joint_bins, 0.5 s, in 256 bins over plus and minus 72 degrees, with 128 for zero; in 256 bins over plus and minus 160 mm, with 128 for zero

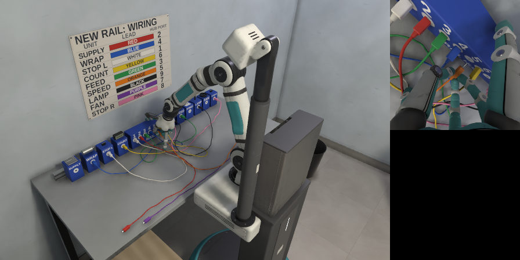R joints 0 15 121 2 18 100, 612 6 53, 44 1 -90, -17 -98 -10, 10, tips 0 -13 147, 104 -34 137, 8 11 147, -7 11 146, -103 -34 137. Torso joints 543. Base. Camera -408 812 969, 57 -60 -57, -72 -69 1

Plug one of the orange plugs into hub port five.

128 131 123 128 130 127 0 128 128 128 131 127 125 128 128 128 128 128 128 127 128 127 128 128 128 128
